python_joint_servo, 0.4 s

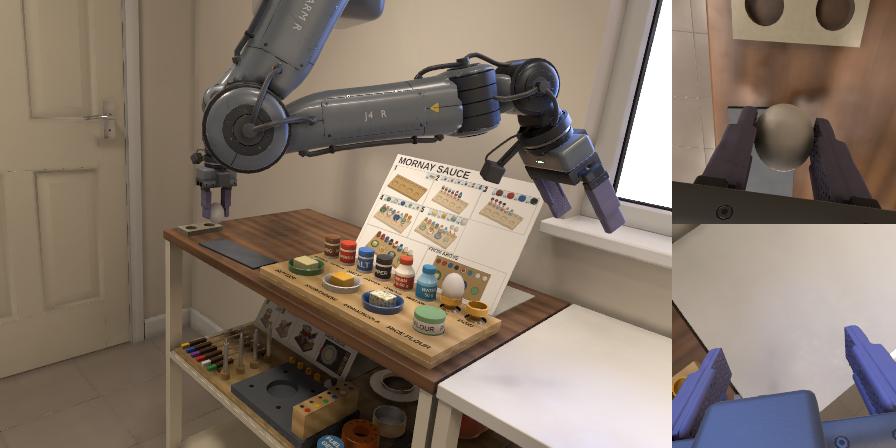R joints -31 4 0 138 2 -69 -3, 372 -262 294, 61 -4 -79, 5 -100 9, 94. L joints -6 76 -119 97 37 -20 21, -145 475 76, 0 0 -100, 89 46 0, 43. Torso joints 648. Base. Camera -137 -888 453, 22 94 -27, 98 -20 9
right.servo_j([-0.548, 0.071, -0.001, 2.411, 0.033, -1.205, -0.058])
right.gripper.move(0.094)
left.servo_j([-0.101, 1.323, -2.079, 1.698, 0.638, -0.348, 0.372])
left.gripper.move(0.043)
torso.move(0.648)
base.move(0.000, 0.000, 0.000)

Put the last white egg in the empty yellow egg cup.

right.servo_j([-0.548, 0.071, -0.001, 2.411, 0.033, -1.206, -0.058])
left.servo_j([0.016, 1.505, -1.994, 2.031, 0.466, -0.481, 0.275])
left.gripper.move(0.037)
